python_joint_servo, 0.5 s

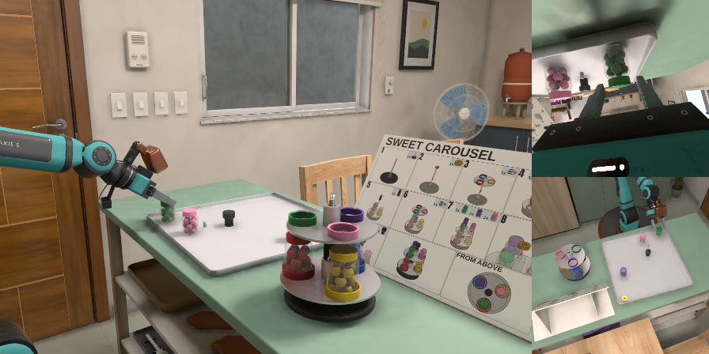R joints -24 -32 138 -18 22 22, 473 151 69, 78 21 -60, -26 96 0, 56. Camera 328 -1010 400, 34 91 -23, 94 -35 0
arm.servo_j([-0.411, -0.565, 2.408, -0.318, 0.388, 0.381])
arm.gripper.move(0.056)

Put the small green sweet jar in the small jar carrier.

arm.servo_j([-0.413, -0.565, 2.400, -0.319, 0.398, 0.385])
arm.gripper.move(0.024)
